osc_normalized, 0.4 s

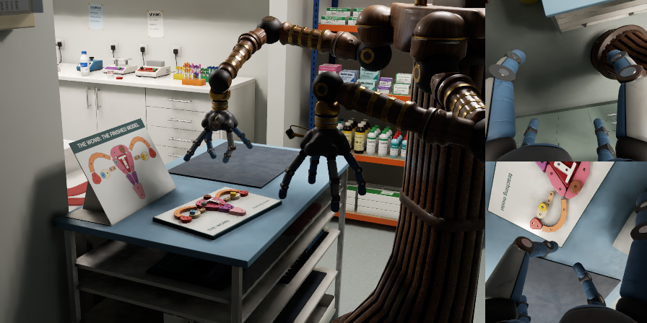R 667 -234 149, 1 0 -100, 49 -87 0, 50, tips 0 -35 179, 146 0 158, 0 35 179, -146 0 157. L 479 431 234, 0 0 -100, -2 -100 0, 195, tips 0 110 179, 110 0 179, 0 -110 179, -110 0 179. Base. Camera 964 1904 774, -17 -94 -29, -98 17 1

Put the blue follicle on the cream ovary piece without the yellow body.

[-0.298, -0.621, 0.054, 0.000, 0.000, 0.000, 0.49, 0.000, 0.000, 0.000, 0.000, 0.000, 0.000, 0.000, 0.000, 0.000, 0.000, 0.000, 0.000, 0.000, -0.002, 0.001, 0.000, 0.000, 0.000, -1.00, 0.000, 0.000, 0.000, 0.000, 0.000, 0.000, 0.000, 0.000, 0.000, 0.000, 0.000, 0.000, 0.000, 0.000, 0.000]
